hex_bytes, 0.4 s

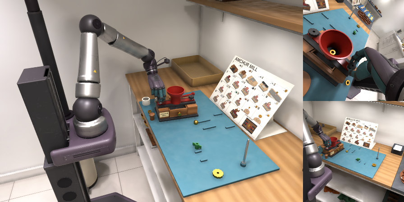R 12 629 1081, 0 100 0, 36 0 -93, 22, tips 15 27 124, 24 64 125, 6 64 125, -10 43 56, -22 41 51. Base. Camera 748, -3 51 86, 100 5 0

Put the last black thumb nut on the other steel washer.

80580B822800800800EDE800800800800800800800800800800800800800800800800800800
